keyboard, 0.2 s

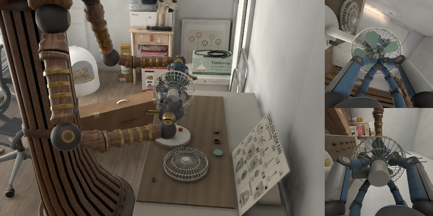R 48 827 1465, 11 2 99, 73 -69 -7, 79, tips 0 -49 179, 50 0 179, 0 49 178, -50 0 179. L 69 821 1631, -11 -2 -99, 92 -38 -9, 23, tips 0 19 179, 20 -1 178, -1 -23 178, -23 -1 179. Base. Camera 1886, 0 52 86, 100 0 0

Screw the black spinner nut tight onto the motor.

R> s1 L> a2 f6 s14 j1 x15 thumb 0 1 0 index 1 1 1 ring 0 -1 0
